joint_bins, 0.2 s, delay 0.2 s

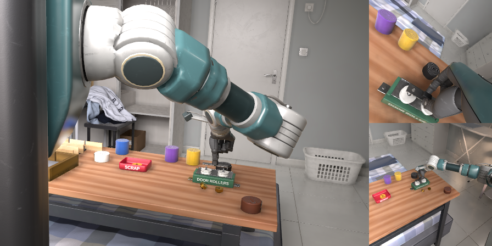R joints 38 56 -42 81 38 -55 43, 630 -416 79, 7 -2 -100, 93 -35 7, 0, tips 15 36 124, 16 57 125, 7 45 63, -10 42 56, -22 42 51. Torso joints 715. Camera -478 -177 432, 97 -11 -20, -10 -99 6

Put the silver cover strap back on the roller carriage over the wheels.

127 127 128 127 127 129 129 1 128 128 128 128 128 128 128 128 128 128 128 128 128 128 128 128
